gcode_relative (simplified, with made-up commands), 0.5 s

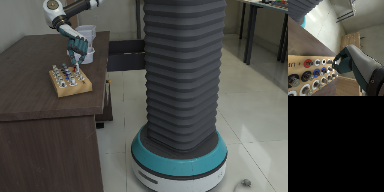R 552 -89 826, 39 26 -88, -55 84 0, 0, tips 15 37 124, 16 57 125, 7 45 63, -10 43 56, -22 42 51. Base. Camera 1106 797 1141, -65 -63 -42, -68 73 -3

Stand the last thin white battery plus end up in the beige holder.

G91 G1 X-1.1 Y0.1 Z-7.1
M100 (thumb) -0.5 -5.4 2.2
M100 (index) -0.8 5.5 1.8
M100 (middle) 0.0 -1.0 2.6
M100 (ring) 0.1 -1.2 2.2
M100 (little) 0.6 -1.0 1.5
